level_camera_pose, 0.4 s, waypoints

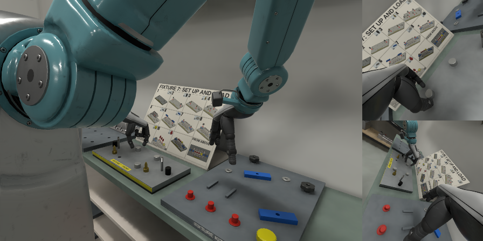R 111 200 488, 0 100 0, -21 0 98, 96, tips 15 -12 123, 21 106 124, 4 106 125. L -156 305 772, 1 100 0, -83 0 -55, 21, tips 15 -21 124, 15 -70 125, 7 -44 66. Base. Camera 355, 1 25 97, 100 -4 0
R528550372500600500479500598096t500500500i500500500m500500500 L461576443501600500417500445021t500500500i500500500m500500500 B500500500

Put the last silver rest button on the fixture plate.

L434572469500600500417500445020t500499501i500499500m499500509
